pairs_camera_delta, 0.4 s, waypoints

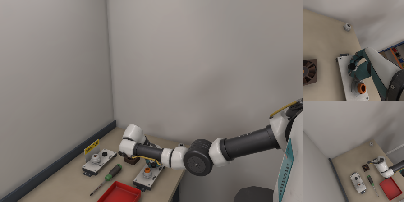R 11 305 1010, -1 93 37, 92 -13 36, 21, tips 15 28 124, 24 64 125, 6 64 125, -10 42 56, -22 42 51. Base. Camera 693, 1 -93 -37

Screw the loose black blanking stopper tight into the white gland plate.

position x=+0 y=-1 z=+0 rotation rx=-0.6 ry=+8.7 rz=+3.2 grip=+5 thumb thumb_x=+0 thumb_y=-4 thumb_z=+0 index index_x=+0 index_y=+3 index_z=+0 middle middle_x=+0 middle_y=+4 middle_z=+0 ring ring_x=+0 ring_y=-1 ring_z=+0 little little_x=+1 little_y=+0 little_z=+0 | base forward=+0 left=+0 turn_left=+0.0
